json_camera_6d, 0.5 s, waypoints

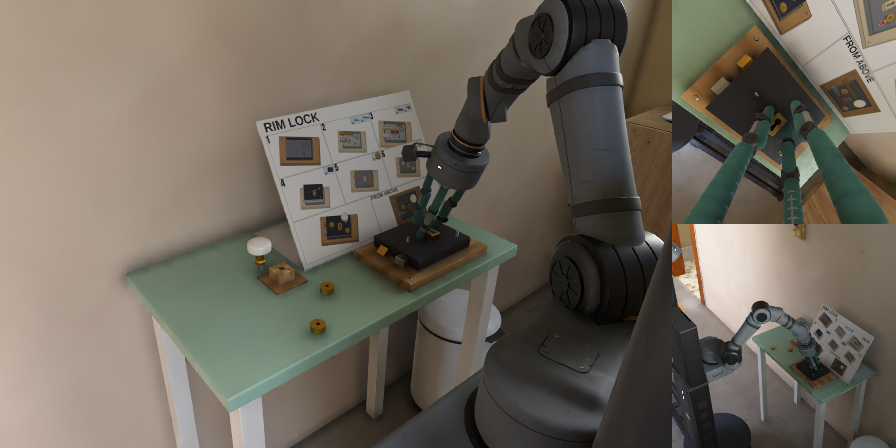R 180 3 1053, -23 70 68, -59 -65 47, 33. Base. Camera 558, 1 -88 -47
{"arm": {"position": [0.180, 0.003, 1.053], "rotation": [-0.772, 0.291, -0.566, -0.592, -0.654, 0.471], "gripper": 0.033}, "base": [0.000, 0.000, 0.000]}

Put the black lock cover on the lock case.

{"arm": {"position": [0.178, -0.014, 1.040], "rotation": [-0.754, 0.308, -0.580, -0.615, -0.642, 0.459], "gripper": 0.042}, "base": [0.000, 0.000, 0.000]}
